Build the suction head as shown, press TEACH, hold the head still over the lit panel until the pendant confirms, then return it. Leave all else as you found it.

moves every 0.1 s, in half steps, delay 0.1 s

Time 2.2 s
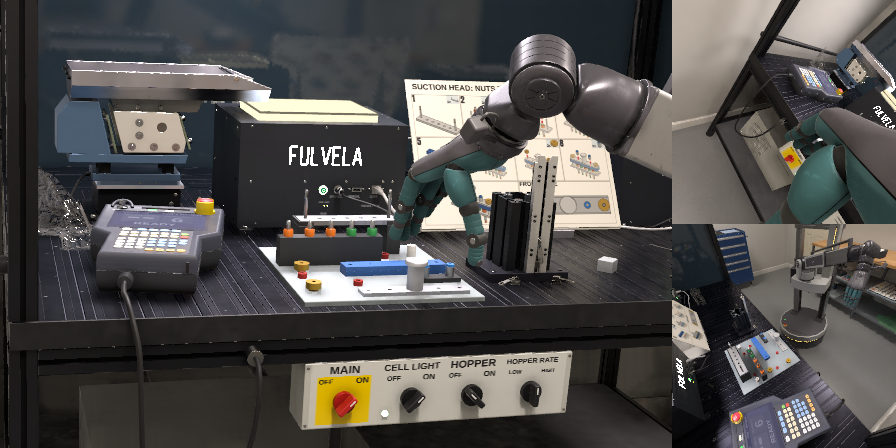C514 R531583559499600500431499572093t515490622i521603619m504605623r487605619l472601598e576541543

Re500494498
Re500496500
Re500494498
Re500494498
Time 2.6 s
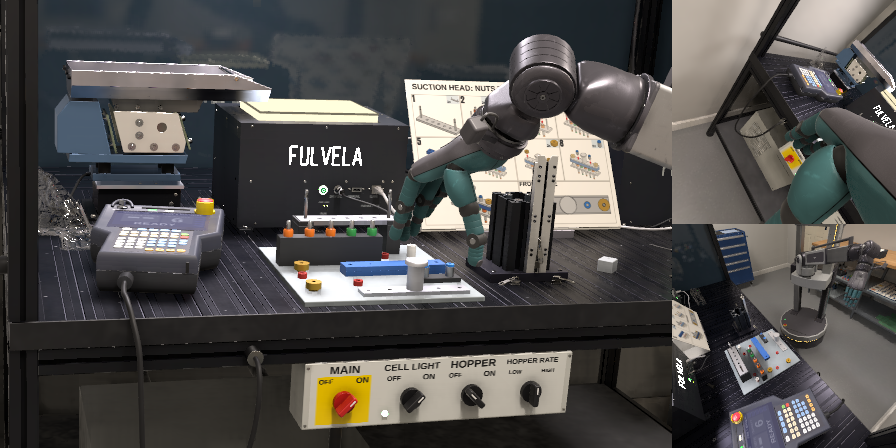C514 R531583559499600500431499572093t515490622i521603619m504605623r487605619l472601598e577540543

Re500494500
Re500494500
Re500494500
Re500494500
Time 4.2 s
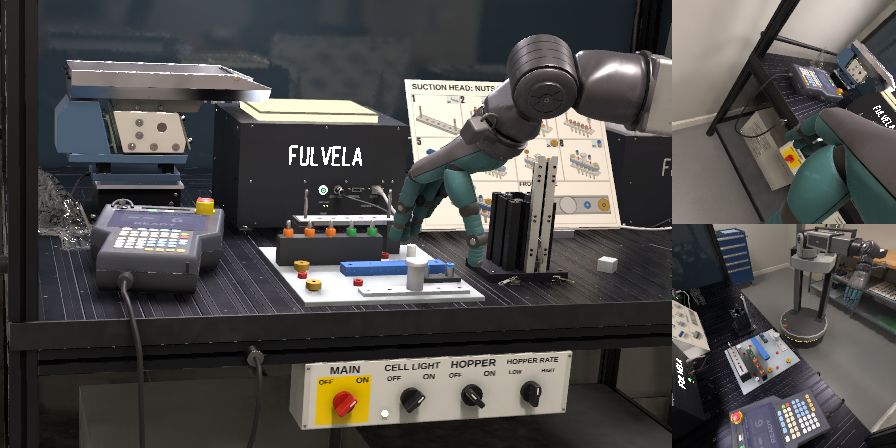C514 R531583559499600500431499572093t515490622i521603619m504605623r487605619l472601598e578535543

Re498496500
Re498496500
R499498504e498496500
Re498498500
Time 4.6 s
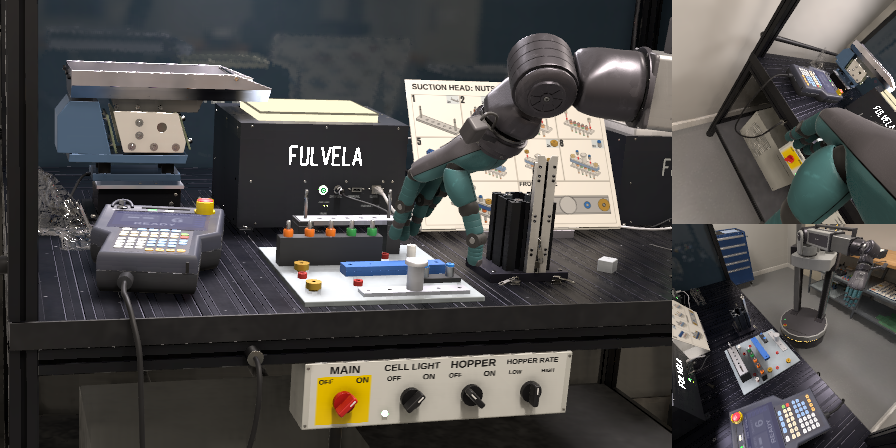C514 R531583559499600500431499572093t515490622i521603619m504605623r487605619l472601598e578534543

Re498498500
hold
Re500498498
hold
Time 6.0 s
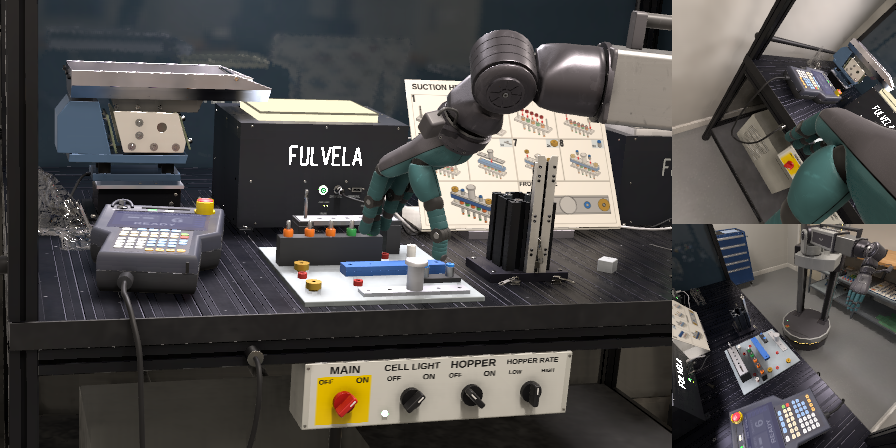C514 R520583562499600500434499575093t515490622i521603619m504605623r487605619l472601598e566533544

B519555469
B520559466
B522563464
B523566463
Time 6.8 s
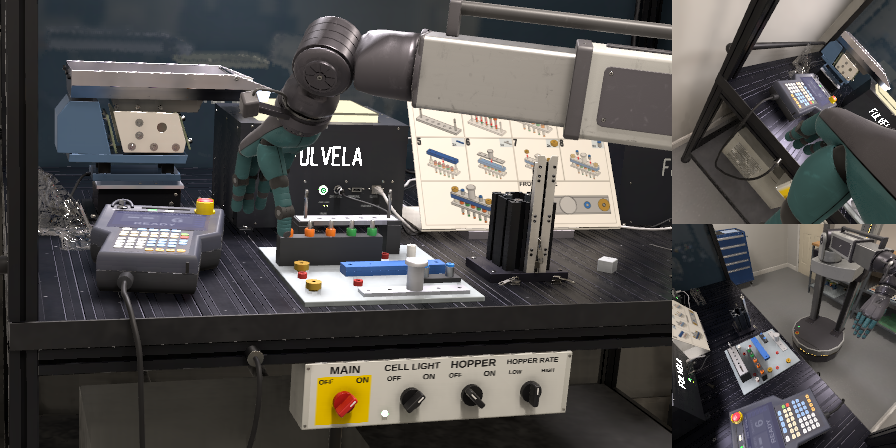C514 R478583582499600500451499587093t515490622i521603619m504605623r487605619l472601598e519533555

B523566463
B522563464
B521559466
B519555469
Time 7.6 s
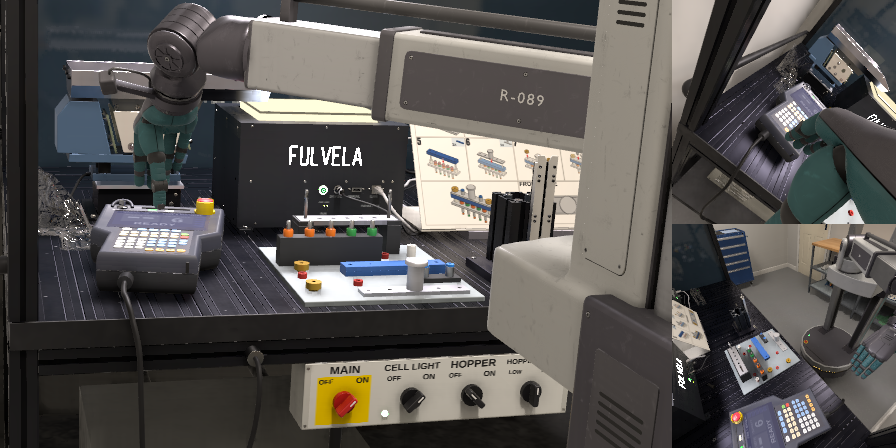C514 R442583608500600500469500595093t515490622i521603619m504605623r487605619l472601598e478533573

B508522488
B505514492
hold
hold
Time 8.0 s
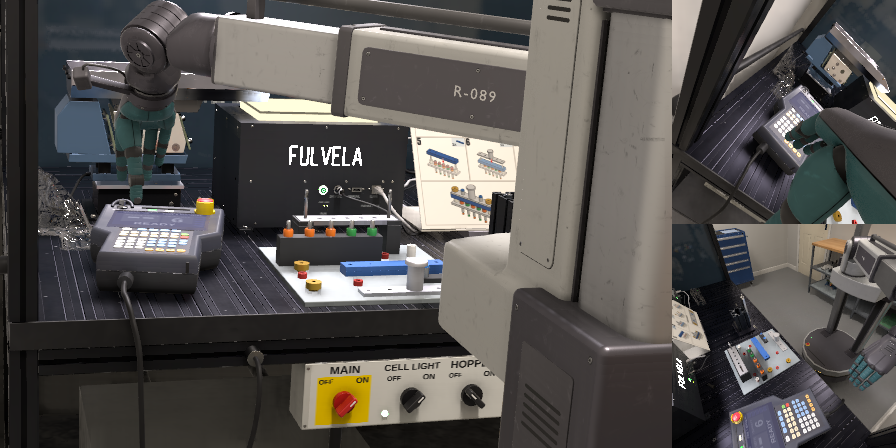C514 R435583615500600500472500596093t515490622i521603619m504605623r487605619l472601598e470533578

hold
hold
hold
hold
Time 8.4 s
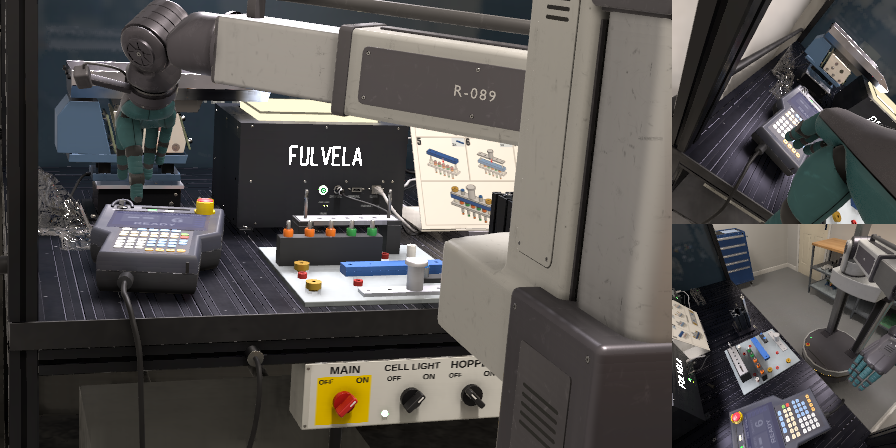C514 R436583615499600500472499596093t515490622i521603619m504605623r487605619l472601598e470533578

hold
hold
Ri499500500m500496501r500499500
Ri497500500m500479500r500485503l500495503
Ri496500500m501449487r500456498l502473507
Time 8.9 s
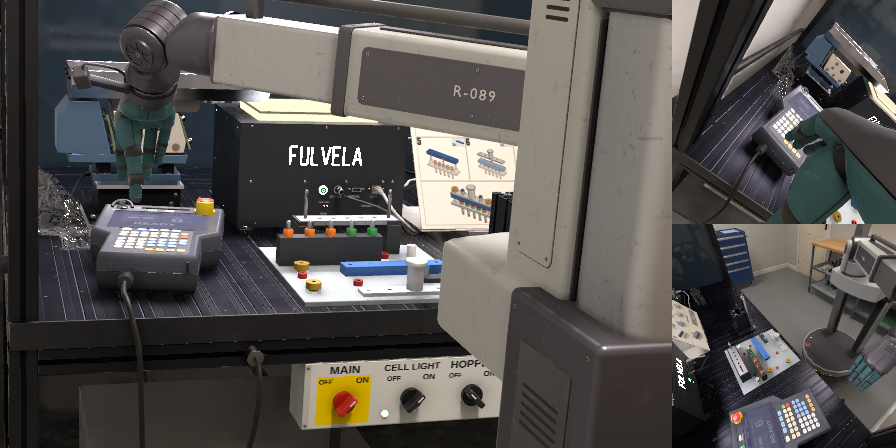C514 R435583615499600500472499596093t515490622i521603619m504603623r487604620l472601598e470533578

Ri496500500m502442471r503435474l506447497
Ri497500500m502458470r504445459l509441476
Rm501481479r503471466l507460470
Rr502491480l504484477
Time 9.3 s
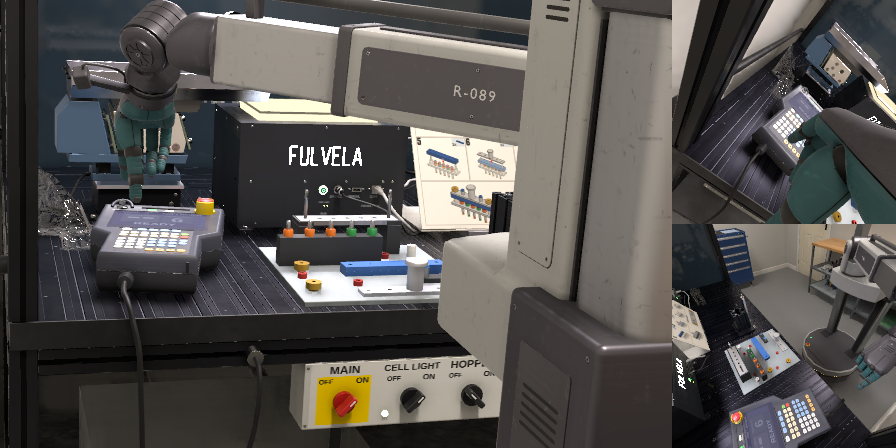C514 R435583615499600500472499596067t515490622i516603619m506542596r490536592l478542591e470533578

Rm500496493r500498493l502496491
R503500505t500501500i500499500r500499495l502498493
R517502520t500505500i500496501
R536502537t500508500i500493502l502499496
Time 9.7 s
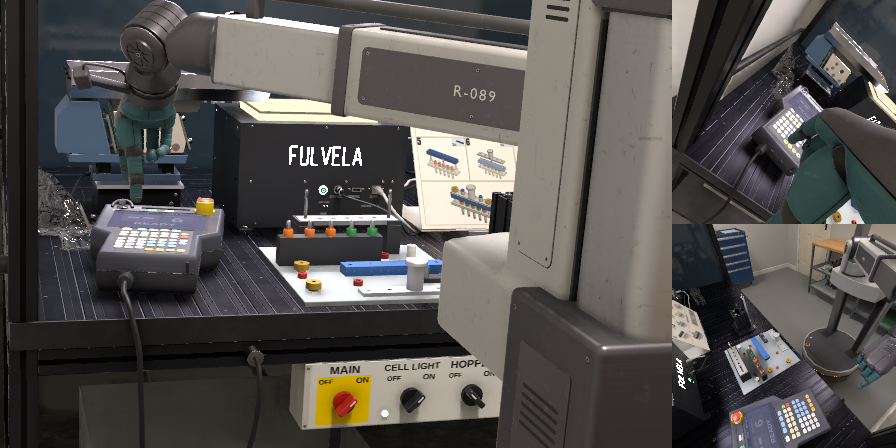C514 R436583615499600500472499596064t515491622i516602619m506537588r491532579l481533573e470533578

R556504558t500510500i499491503
R569506573t500511500
R576506580t500511500i500494501
R578506580t500511500i500494501
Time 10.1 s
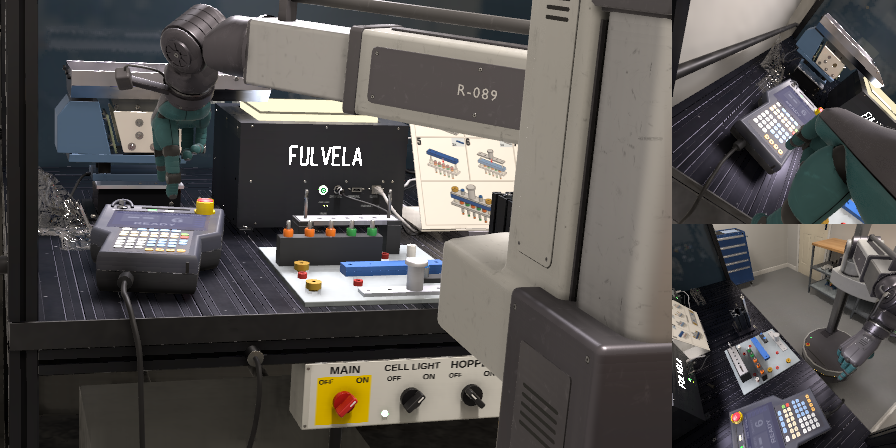C514 R448584628499600500472500596047t515503622i515593621m506536587r491532579l482532571e479534587

R578508580t500509500i500492501
R578508580t500507500i500492501
R578506580t500505500i500491501
R578506580t500504500i500490501
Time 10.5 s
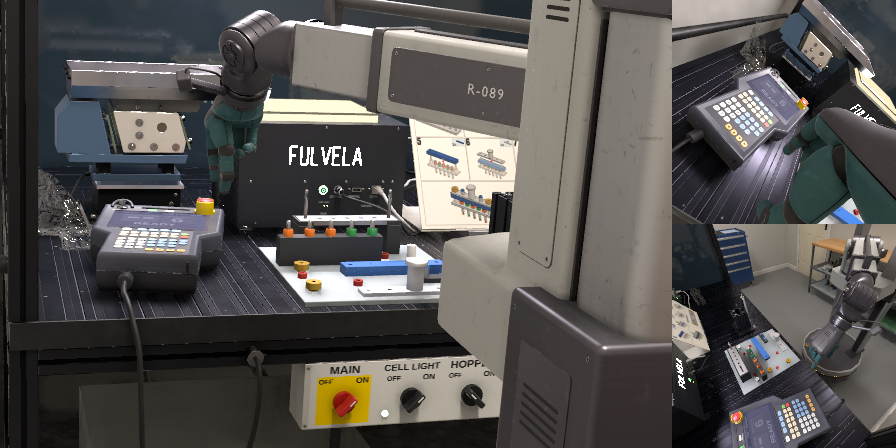C514 R464585644499600500472500596032t515513622i515584623m506536587r491532579l482532571e493535601

R578508580500498498500t500504500i500489500
R576508580t500505500i500491500
R576506580500500500500t500506500
R578506580t500506500i500495500
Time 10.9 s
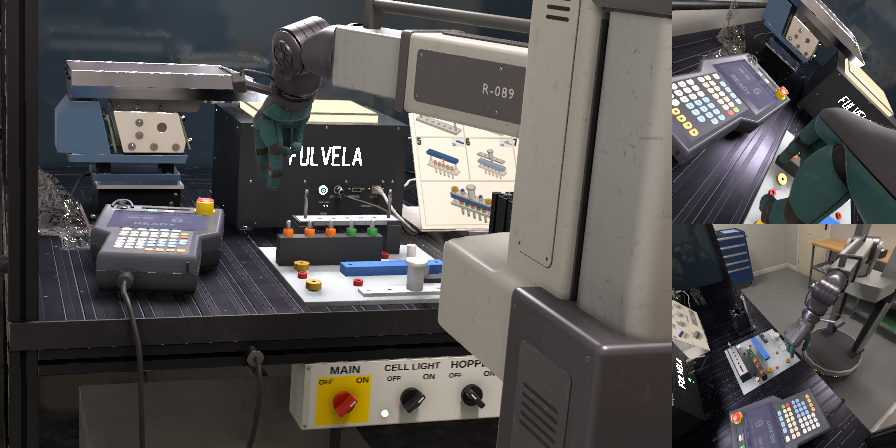C514 R480587661500600500471500596020t515519622i515572623m506536587r491532579l482532571e506537615

R578506580t500506500
R577506578t501505498i501489498m500500499r500499498
R575506576t500500499i500499500r500500499
R571506573t499501500i499502500
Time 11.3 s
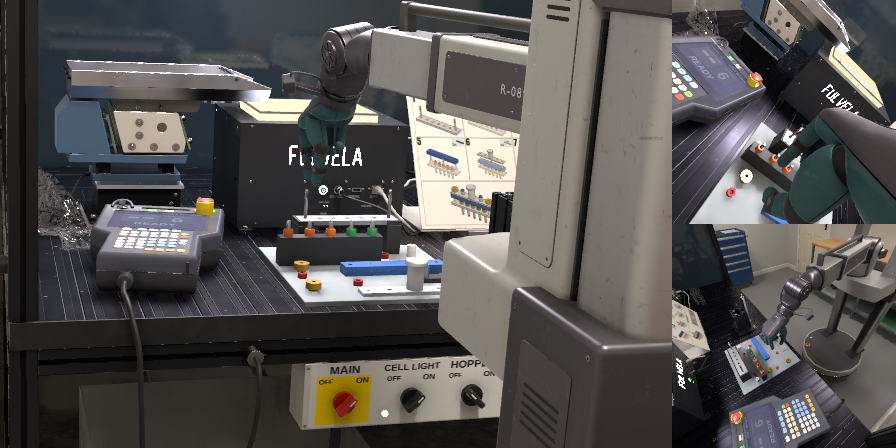C514 R496588678500600500472500596009t516526621i516564622m506536587r491531578l482532570e519538629

R558504558t500509498i500494499m500499498r500500498l501500499
R539502540t502519494i503481495m501498496r500499496l501499496
R521502520t500500501i500503500m500500501r500499500l500500501
R509500508r500500501
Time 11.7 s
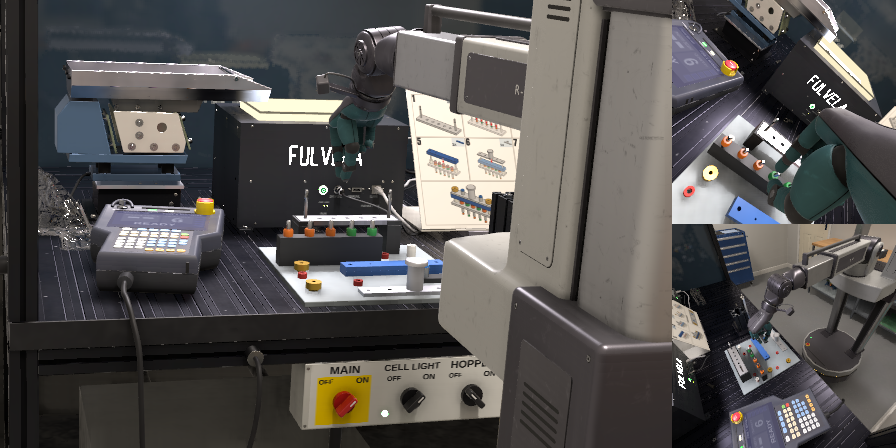C514 R507589688500600500472500596000t516537618i517554620m506535584r491531576l482532568e529539640

Rl500501502
Rl501501501
R501502504t500498500
R507516518
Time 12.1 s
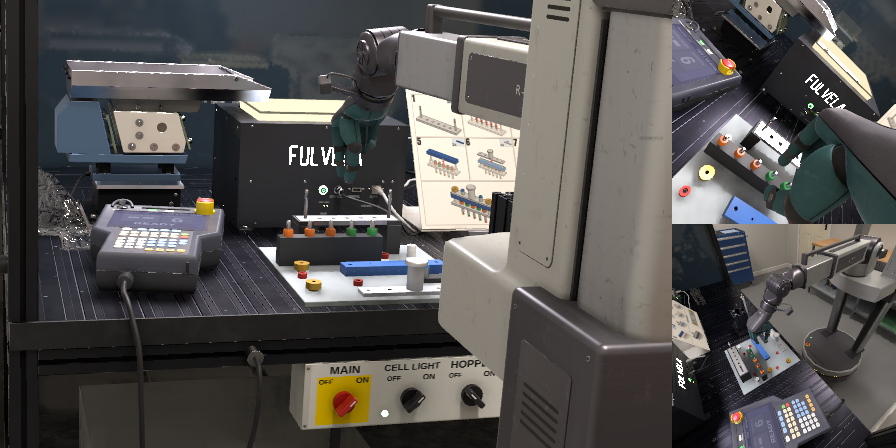C514 R507589689500600500472500596010t515527622i515568623m506536587r491531578l482532570e530539641

R512534535
R516552552
R520560563500502500500
R518552554
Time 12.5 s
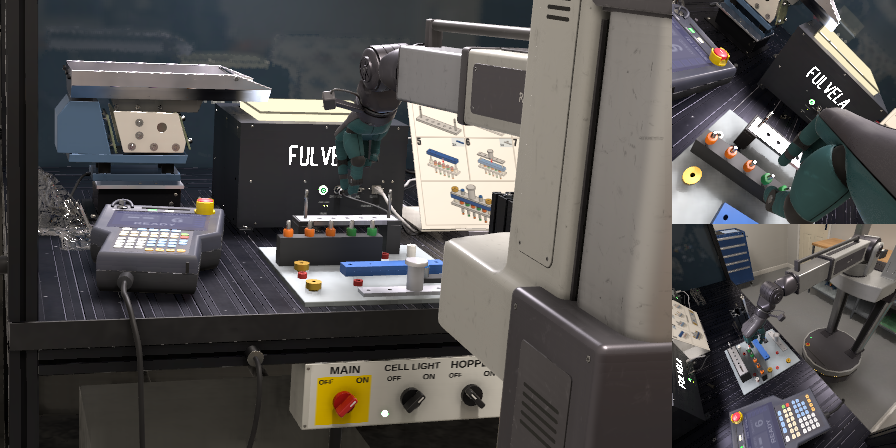C514 R510597697500600500472500596011t515527622i515568623m506536587r491531578l482532570e531544647

R513536537
R509520518
R505506507
hold
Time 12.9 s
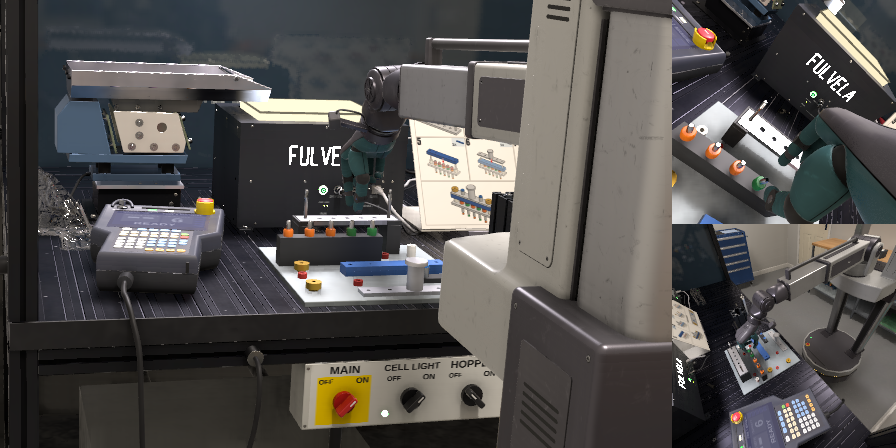C514 R512604703500600500473500596011t515527622i515568623m506536587r491531578l482532570e532551655

hold
hold
hold
R502498502
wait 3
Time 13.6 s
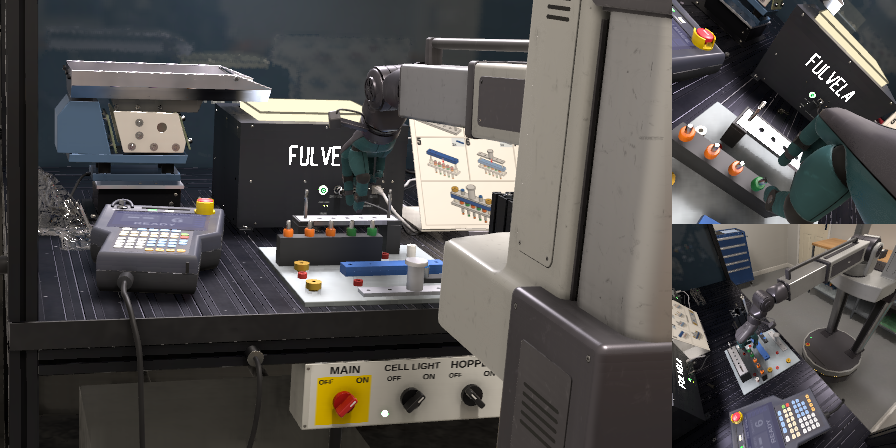C514 R512604704500600500473500596011t515527622i515568623m506536587r491531578l482532570e533551655

R500520502
R500540502
R500546500
R502542500
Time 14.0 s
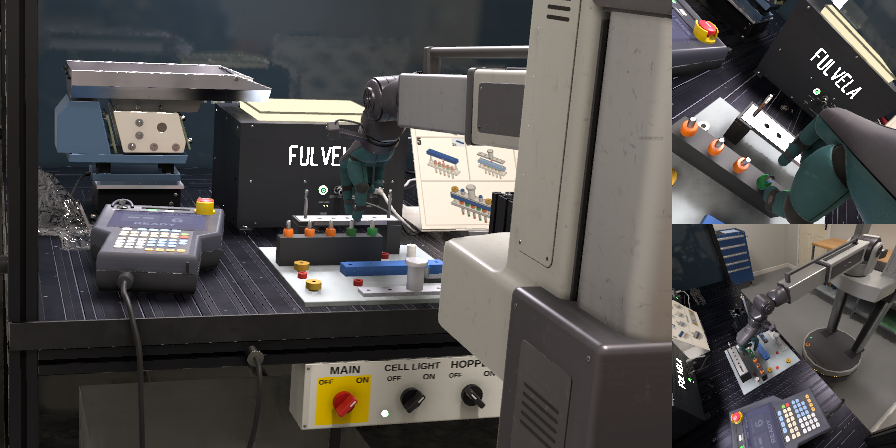C514 R512609704500600500473500596011t515527622i515568623m506536587r491531578l482532570e532555655

R502532500
R502522500
hold
hold
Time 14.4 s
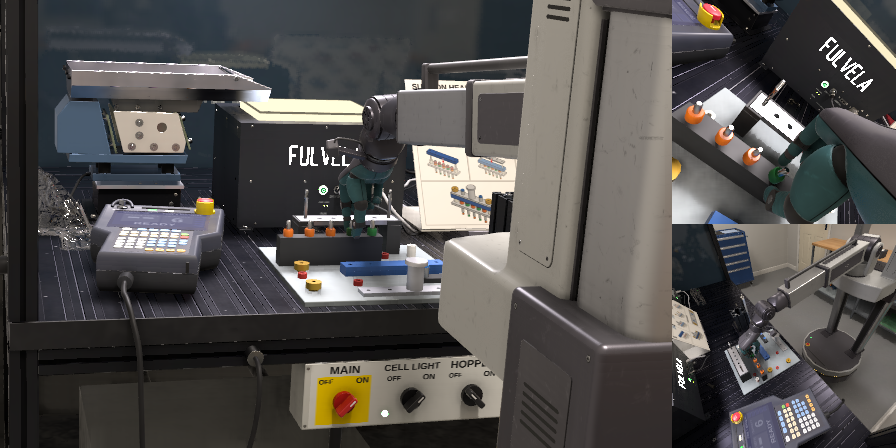C514 R512615703500600500473500596011t515527622i515568623m506536587r491531578l482532570e532561655

Rt500502500i500501500
Rt500505500i500498500
Rt500505500
Rt500505500
Rt500504500i500498500
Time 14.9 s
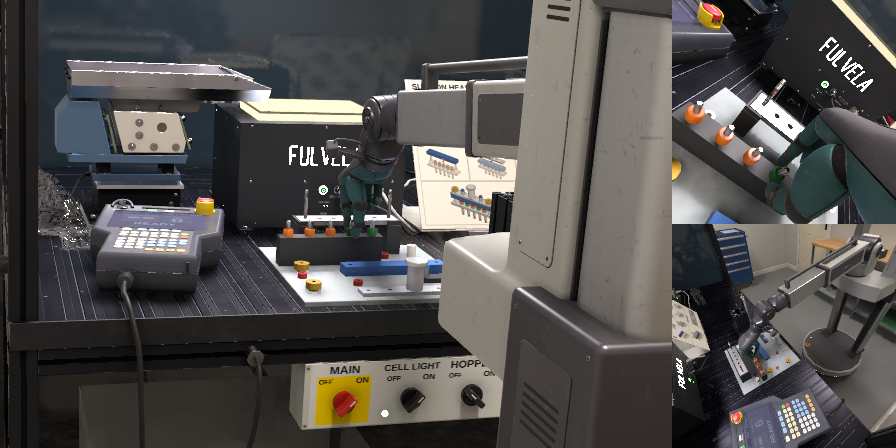C514 R512615703500600500473500596005t515531622i515567623m506536587r491531578l482532570e532561655

Rt500504500i500498500
Rt500504500i500497500
Rt500504500i500496499
Rt500499500i501496499
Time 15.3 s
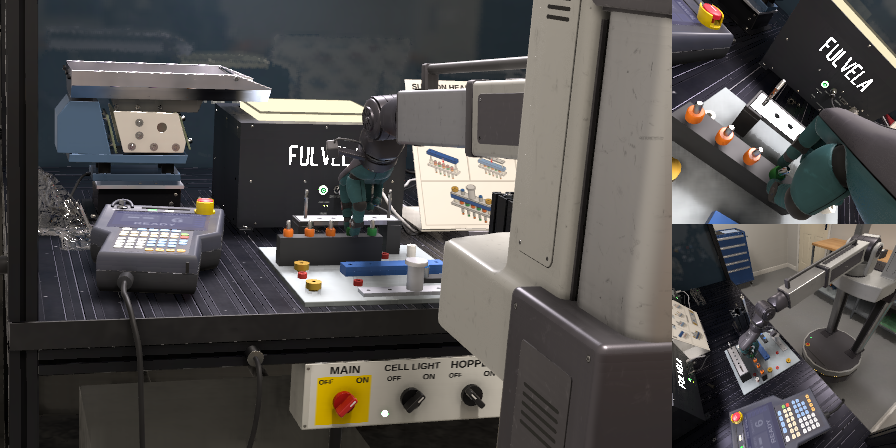C514 R512615703500600500473500596000t515535622i515564623m506536587r491531578l482532570e532561655

Rt500501499i500501500
Rt501510496i501492499m500499498r500499498l501500499
Rt502520492i502483496m501498496r500499496l501499496
Rt503525489i504475492m501498496l502499496
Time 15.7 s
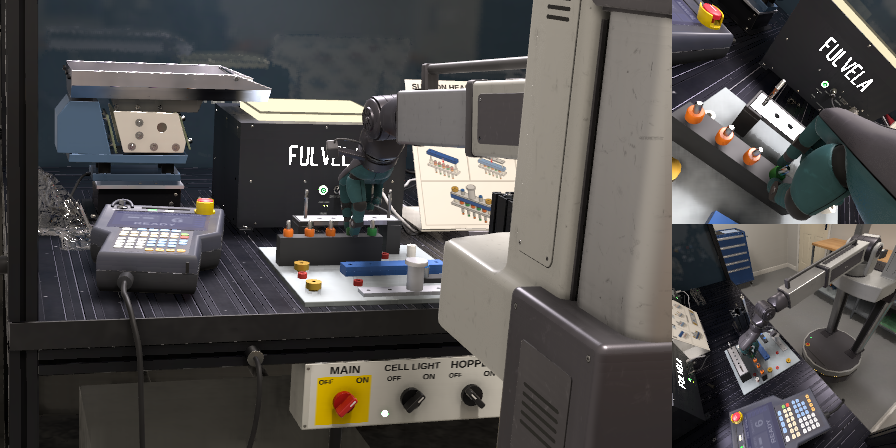C514 R512615703500600500473500596000t515536621i516563622m506536586r491531578l482532569e532561655

Rm500498496r500499496l502499496
Rt503526488i504476491m500498496r500499496l502500496
Rm500498496r500499496l501499496
Rt504525488i503475491m500499496r500499496l501499496
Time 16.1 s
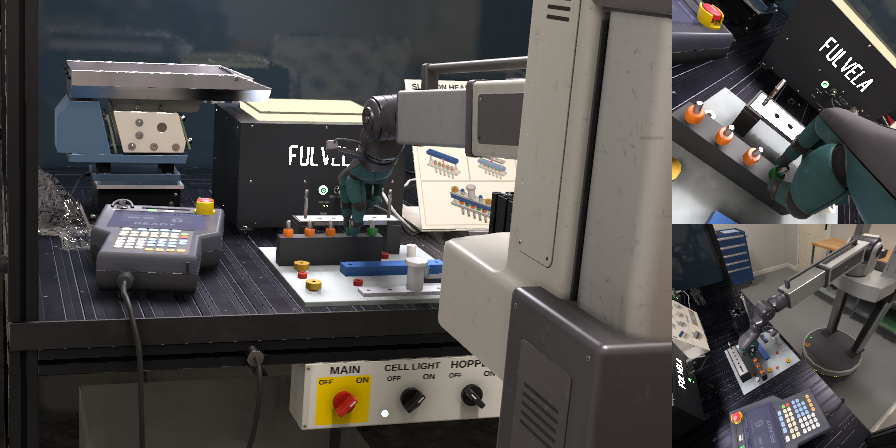C514 R512615703500600500473500596000t514537621i520561622m506533581r491530573l484531564e532561655

R500498502t507525488m500499496r500499496l500499496
R502480502t510525488m500499496r500499496
R502454500i503477492m501499496r500499496l500500498
R502428500m501499496r500500496l500501498
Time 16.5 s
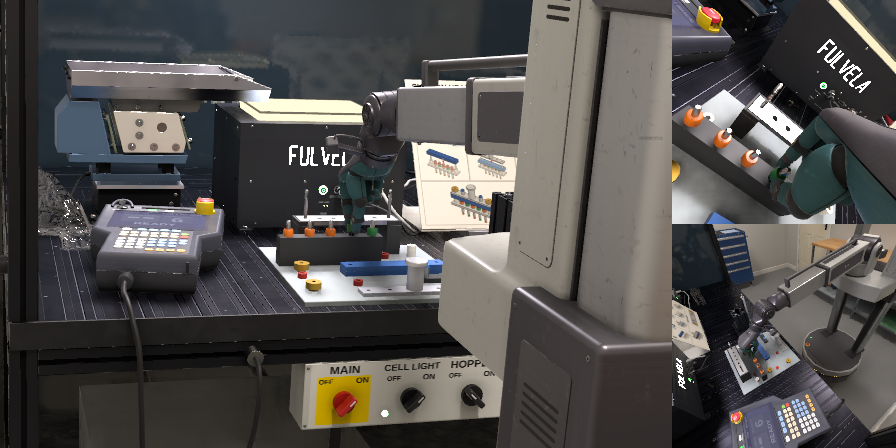C514 R512613704500600500473500596000t513537622i516561622m506533577r492529569l483530559e532560655

R499416504m500499496r500500496
R491422525i501474490m500499496r500500496
R480440549
R471476568t508524488m500500497r500500497
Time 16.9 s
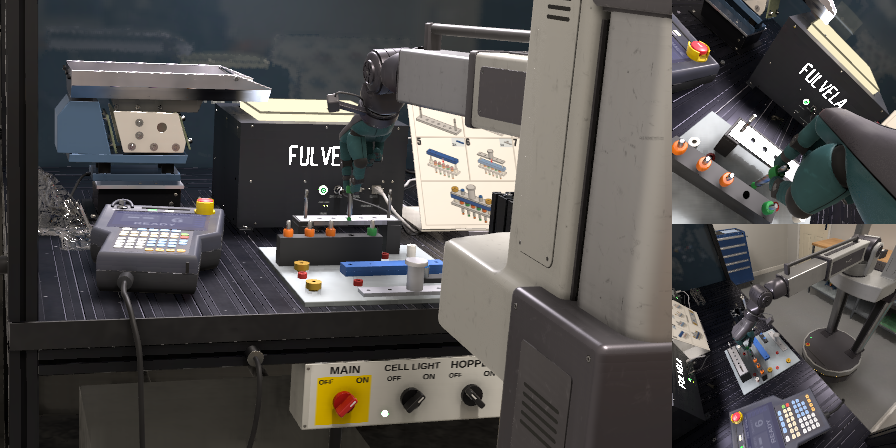C514 R511596707500600500473500596000t514538621i518562622m507531573r492528565l483531557e532546657

R470508572i504475491m500501498
R478524553
R491526527t502525488m500501499
R498516508
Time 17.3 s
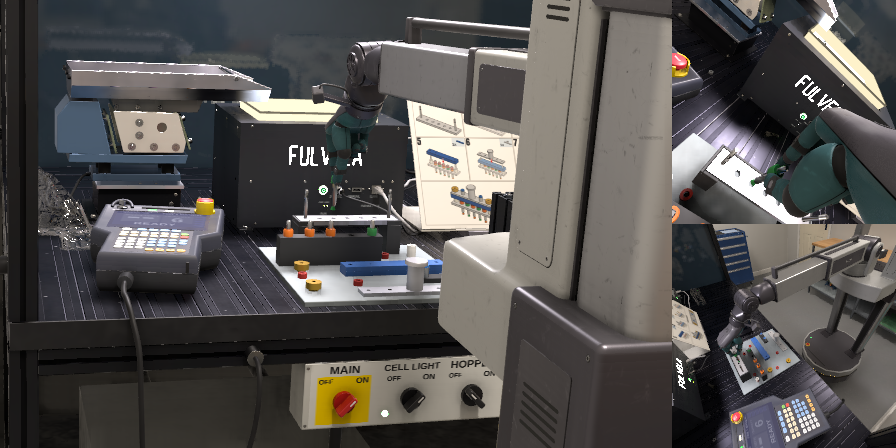C514 R505598719500600499473501596000t521538621i516562622m507532570r492528565l483531556e526545670

R502506502
Rt498524489
hold
hold
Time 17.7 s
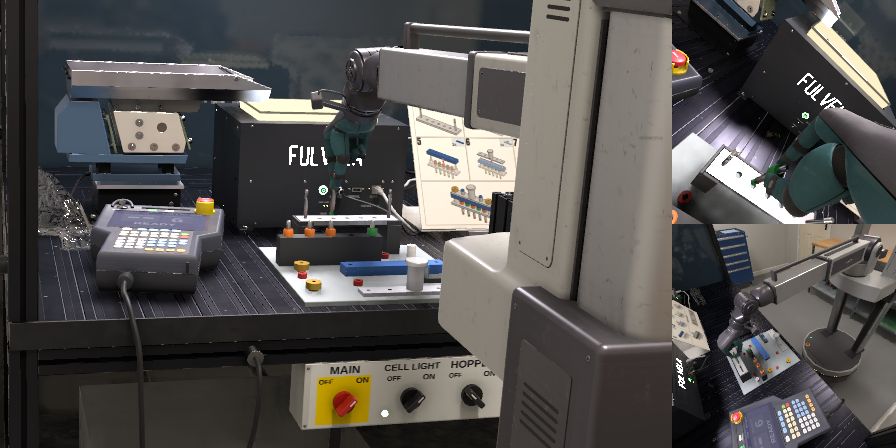C514 R505599719500600500473500596000t520538622i516562622m507533570r492528565l483531556e525547671

R506502501
R507504503
R506504503t497524488
R504504501
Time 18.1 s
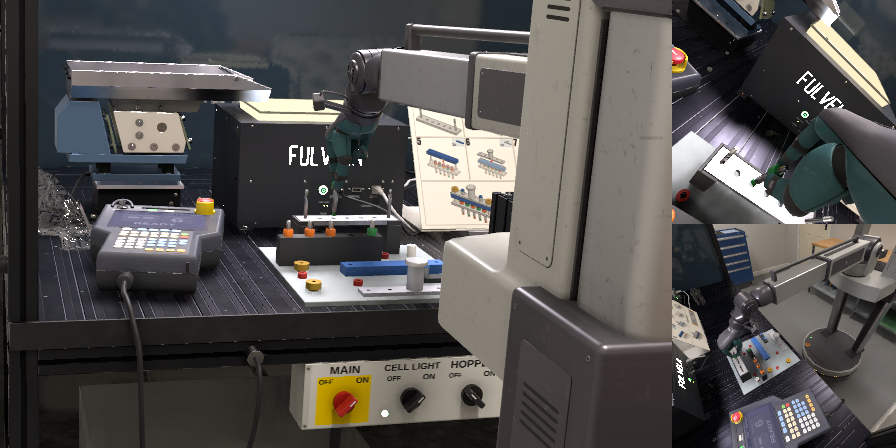C514 R506600720500600500473500596000t520538622i516562622m507533570r492528565l483531556e526548671

R502506500
R502508500
R500508500
R500508500
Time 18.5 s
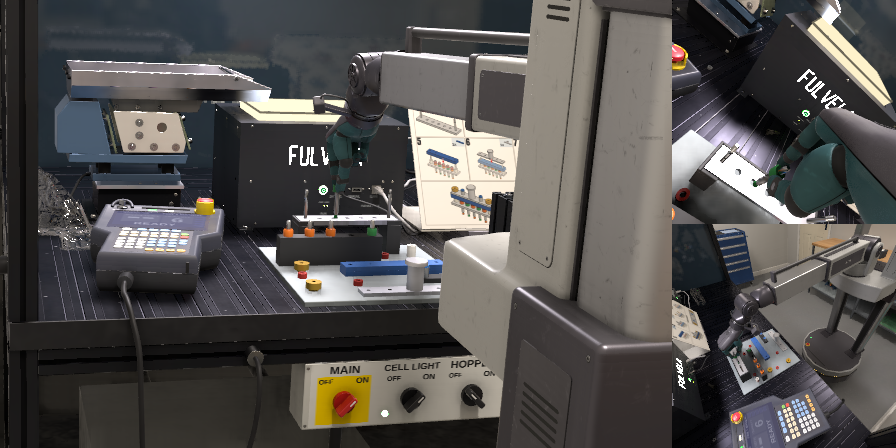C514 R506601720500600500473500596000t516538622i516563622m507533570r492528565l483531556e526549671

R502500500
hold
R502500502
hold
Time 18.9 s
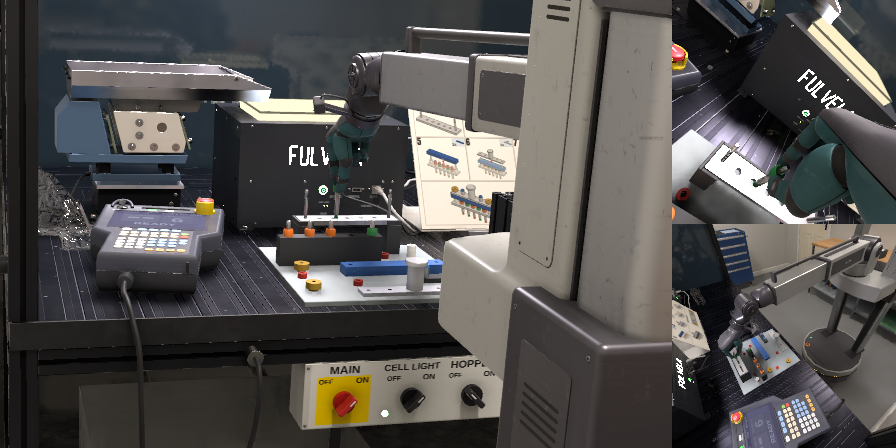C514 R506601720500600500473500596000t516538622i516563622m507533570r492528565l483531556e526549671

hold
hold
R502496500t502527486i506469488
R502492500t503531483i507465485
Ri507464484
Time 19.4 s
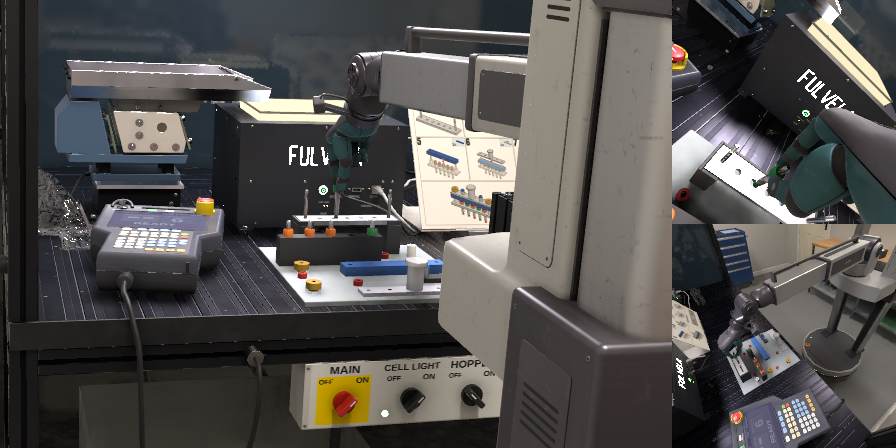C514 R506601720500600500473500596000t516538622i516563622m507533570r492528565l483531556e526548671

Rt503532482
hold
hold
R498500502
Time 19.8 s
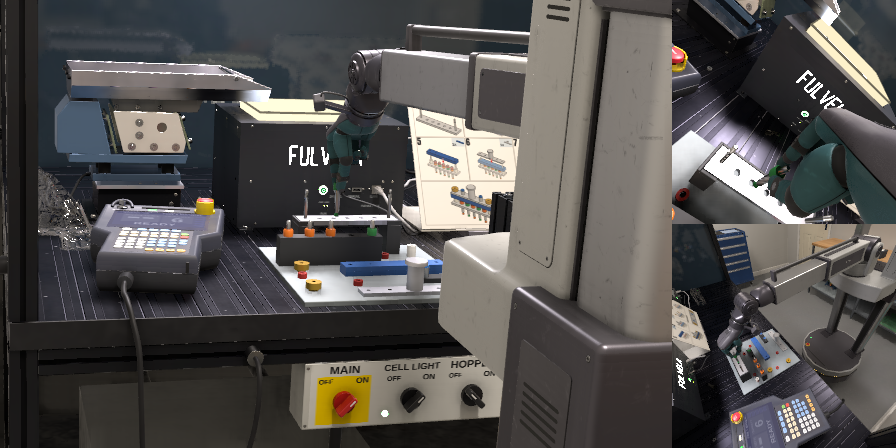C514 R506600720500600500473500596000t516538622i516562622m507533570r492528565l483531556e526548671

R494500501
R494502501
hold
R502504500
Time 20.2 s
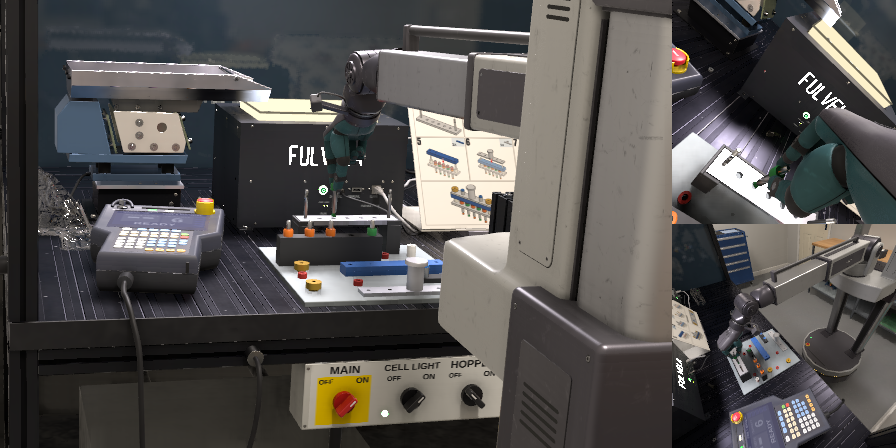C514 R505600720500600500473500596000t516538622i516562622m507533570r492528565l483531556e525548671

R502506500
R502510500
R500512500
R502500500
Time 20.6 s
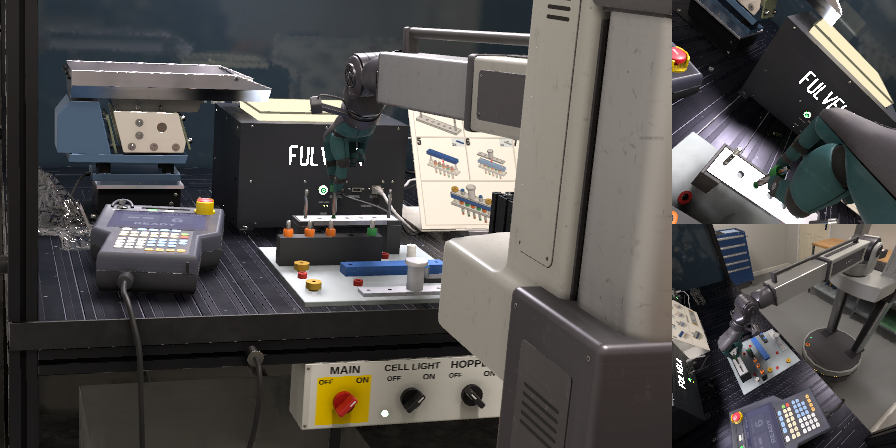C514 R505601720500600500473500596000t516538622i516562622m507533570r492528565l483531556e525549671

R502498502
hold
hold
hold
hold
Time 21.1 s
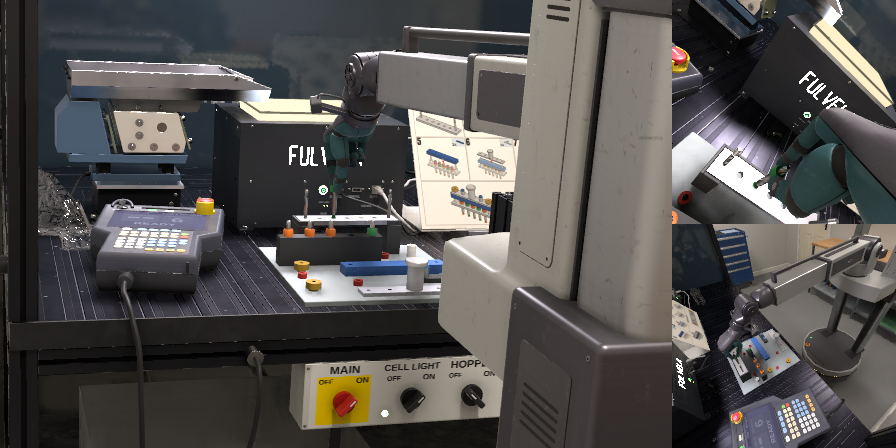C514 R505601720500600500473500596000t516538622i516562622m507533570r492528565l483531556e525549671

R502496500
R502492500
hold
hold
hold
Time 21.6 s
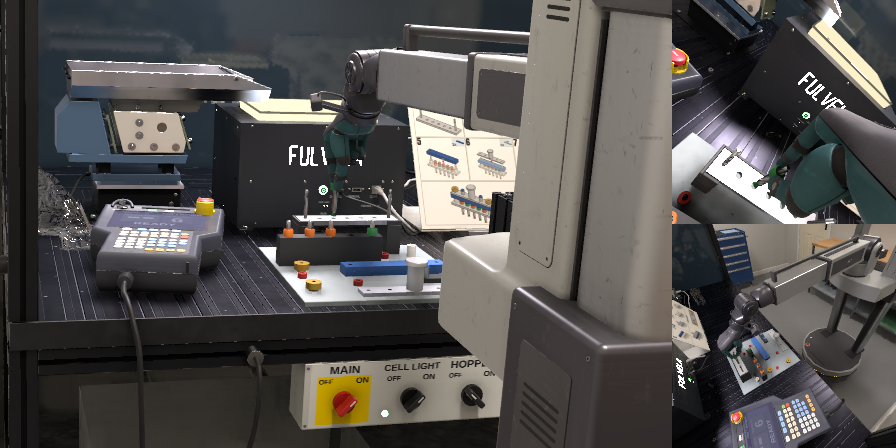C514 R505600720500600500473500596000t516538622i516562622m507533570r492528565l483531556e525548671

hold
R500500500
R500502500
R500506500
R502508500
R502510500
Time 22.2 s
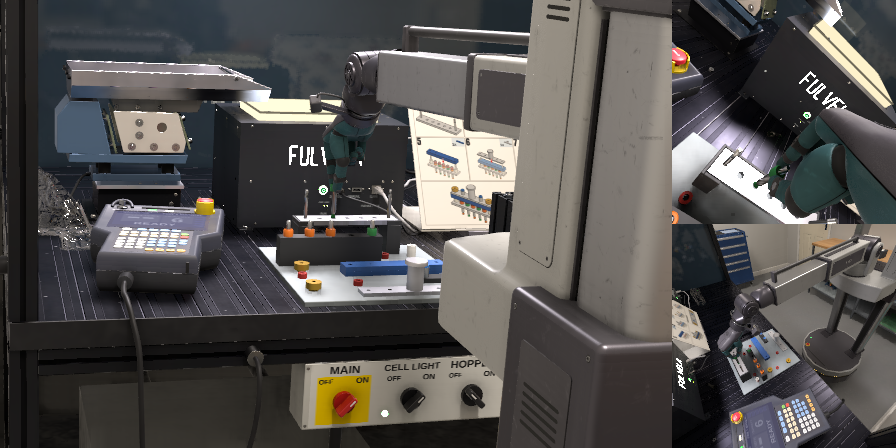C514 R504601720500600500473500596000t516538622i516562622m507533570r492528565l483531556e525548671

R502510500
R502508500
R502508500
R502508500
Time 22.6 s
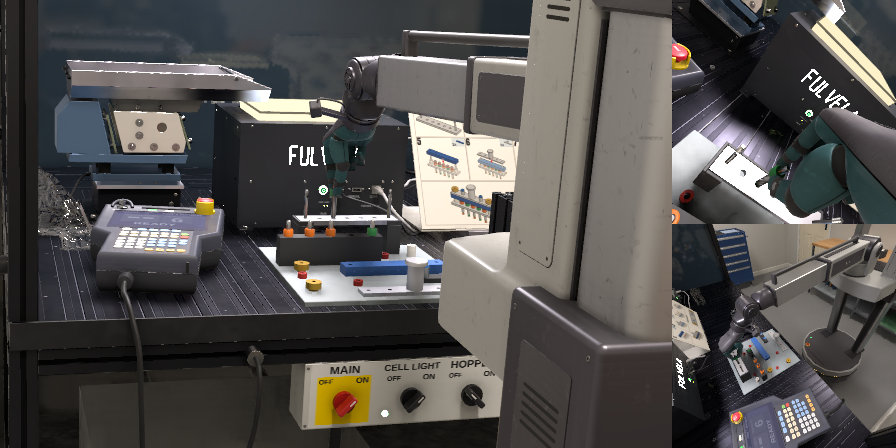C514 R505603719500600500473500596000t516538622i516562622m507533570r492528565l483531556e525550671

R500506500t502531483
hold
hold
R502500500
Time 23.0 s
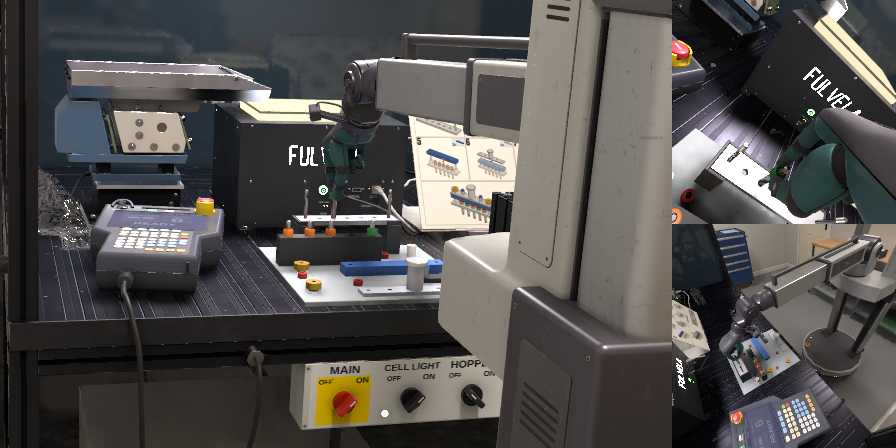C514 R504604719500600500473500596000t514538622i516562622m507533570r492528565l483531556e525551671

hold
hold
R502508502
R502518500
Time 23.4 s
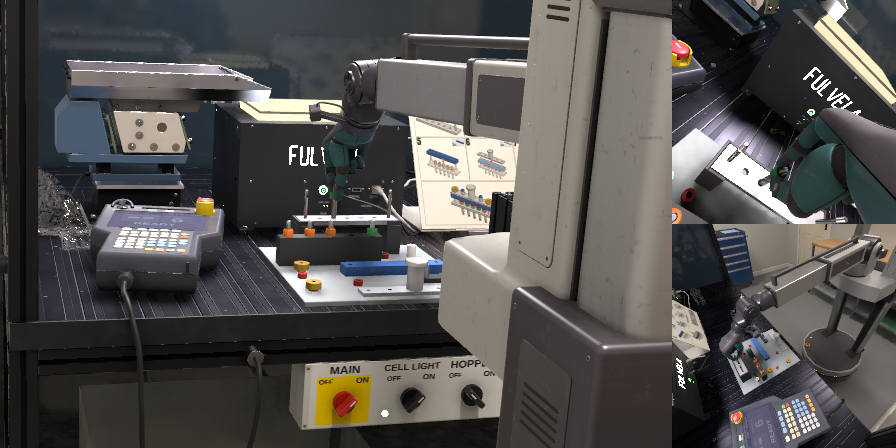C514 R504604719500600500473500596000t513538621i516562622m507533570r492528565l483531556e525551671

R502528500
R502532500t506531483
R502528500
R502520500t504524488i505472489
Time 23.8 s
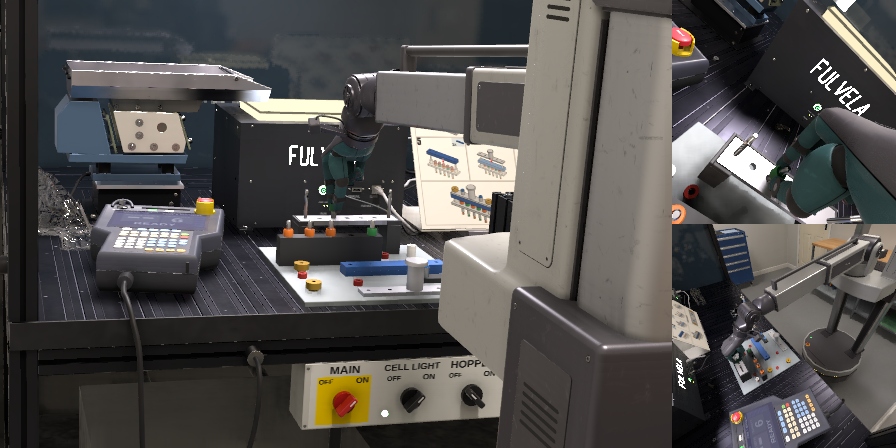C514 R504610719500600500473500596000t514538622i516562622m507533570r492528565l483531556e525556671

R502510500t501509497i502490498r500500499
Rt499500500i500501500r500501500l501500500
Rt499500500r499500500l500500499
Rt499500499i499501500r500500499l499500500
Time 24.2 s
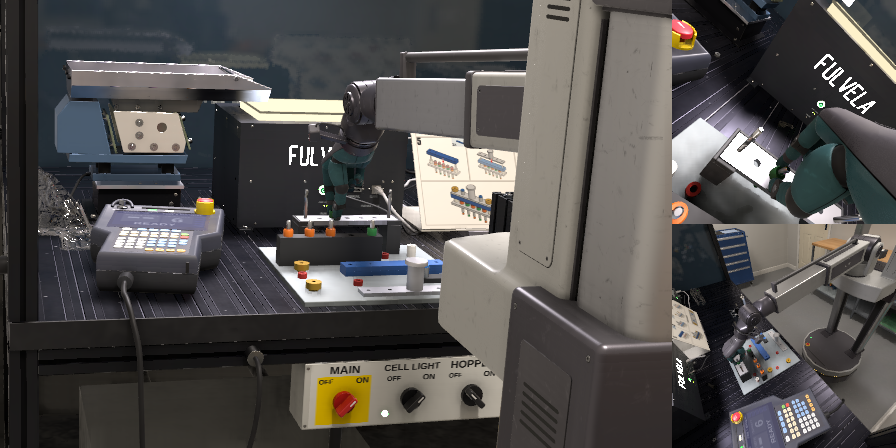C514 R505612719500600500473500596000t514536622i516564623m507533570r492529565l483531556e525558671

Rt500500499r500500499l500500501
Rt500498499i499502500l500500501
Rt501492500i500507501m500500504r500500503l501500504
Rt501489500i499509500m500501505r500501506l500500505
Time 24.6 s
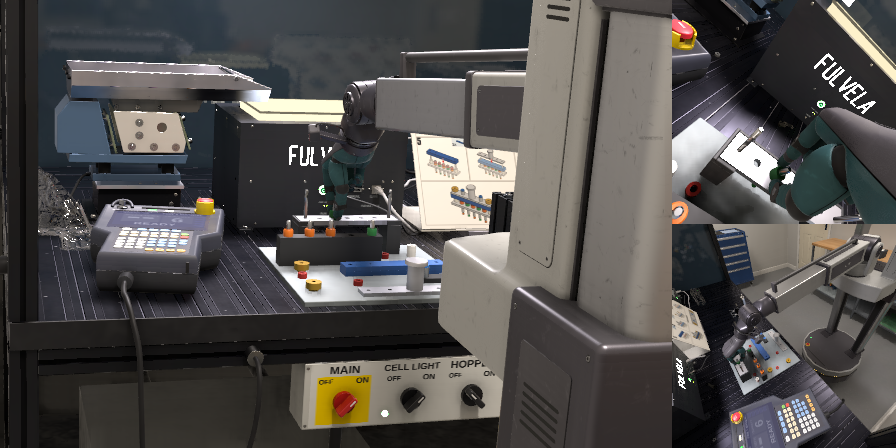C514 R505612719500600500473500596000t513535621i515565623m507533570r492529565l483531556e525558671

Rt501493500i500505500m499502511l500501507
Rt501497500i500499500m500501506l500501509
Rm500501504r500501503
Ri500497500m500501506r499501503l500501504
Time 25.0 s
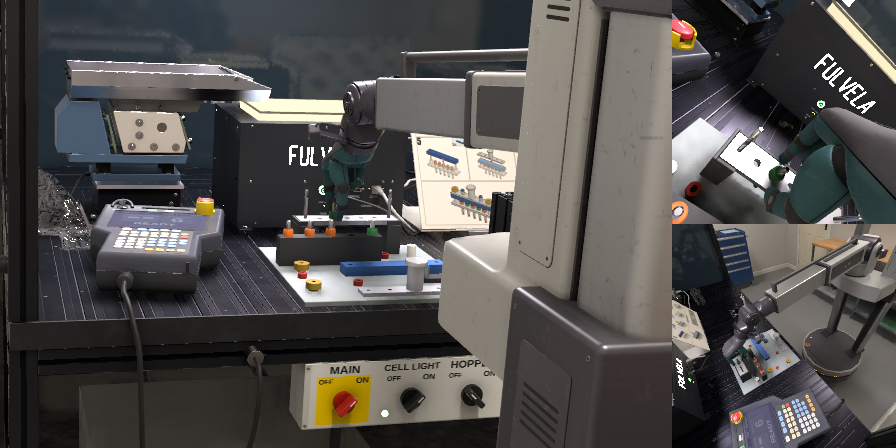C514 R505612719500600500473500596011t514526621i515571623m507534579r492530571l482531565e525558671

Rm499502507r499501503l500501502
Rr499501503l500501502
Rr500501503
Rl500500502
R502496500
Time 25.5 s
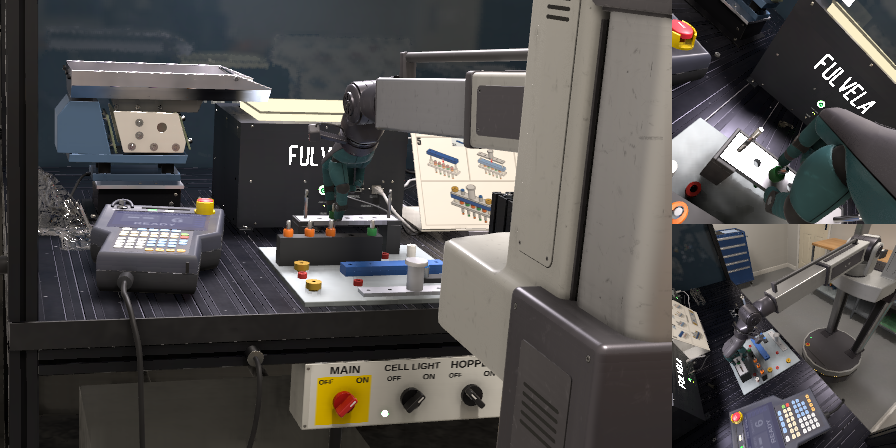C514 R505612719500600500473500596011t515526622i515568623m506536586r491531576l482532568e525558671

R502478500r500500501
R504458499l501500501
R522454482501500496500l501500501
R544466462501500494500
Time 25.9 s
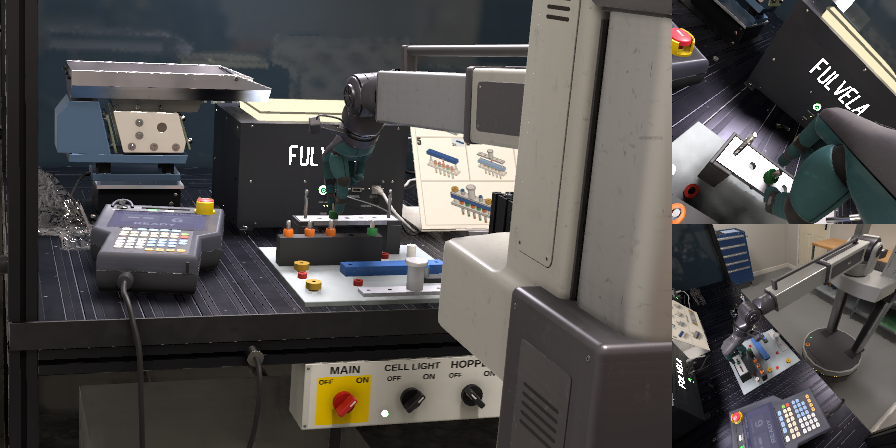C514 R505608719500600500473500596011t515526622i515568623m506536586r491531578l482532569e525554671

R559484450501500494500l500500501
R563500447502500492500
R551506457502500492500
R534506472
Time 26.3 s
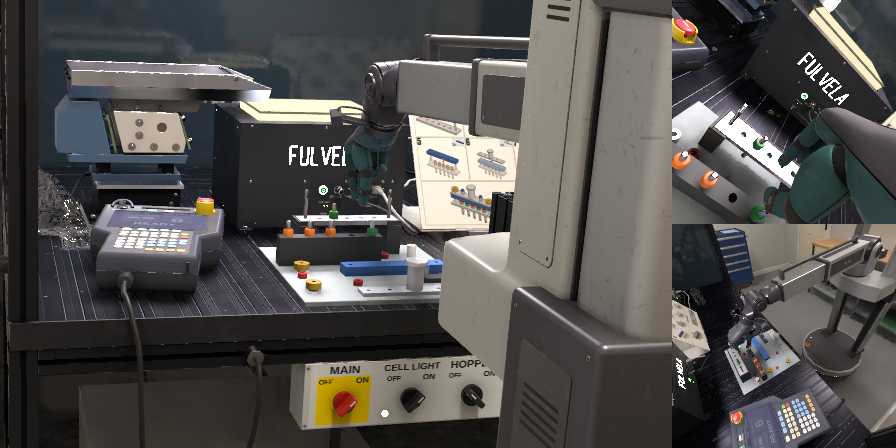C514 R516603709505600502473500596011t515526622i515568623m506536586r491532578l482532570e533551660

R516504489
R507502497
hold
hold
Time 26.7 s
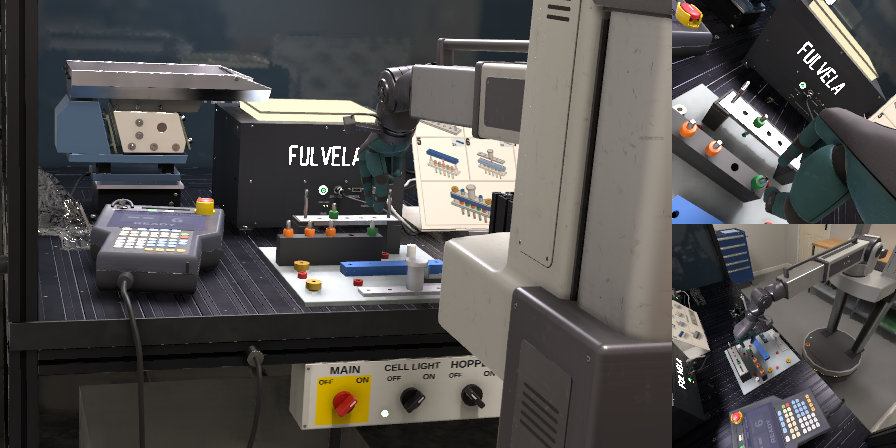C514 R520604705506600502473500596011t515526622i515568623m506536586r491532578l482532570e537551656

R502518502
R501538504
R501546504
R502542502
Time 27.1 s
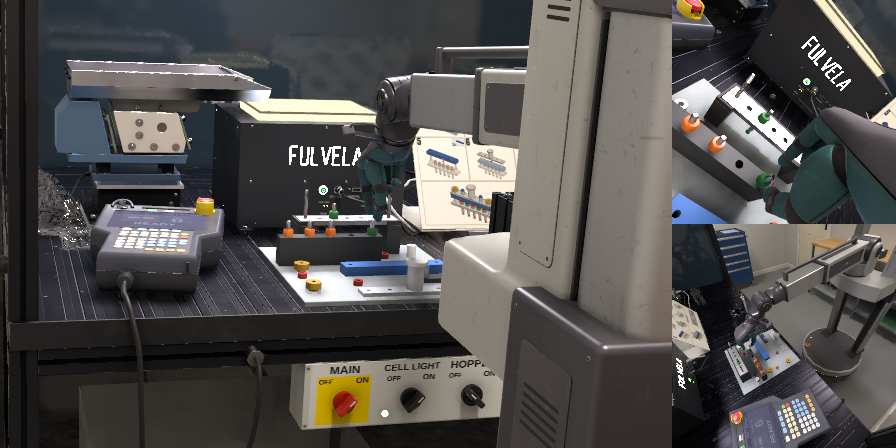C514 R520609706507600502473500596011t515526622i515568623m506536586r491532578l482532570e537555656

R502530500
R502520500
R502510502
hold
